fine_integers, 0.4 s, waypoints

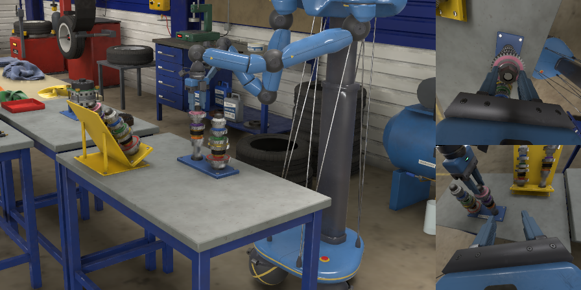R 428 -366 332, 77 24 -59, 30 -95 0, 55. L 598 -185 252, 0 0 -100, -100 3 0, 42. Base. Camera 2038 1685 815, -61 -73 -30, -77 64 1
42777,-36572,33212,-26500,-4015,-13538,5544,59821,-18473,25242,-21856,22541,21,4231,0,0,0

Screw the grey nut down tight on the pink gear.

42771,-36562,33217,-26501,-4017,-13539,5544,59789,-18426,25294,-22863,21525,37,231,10,2,1
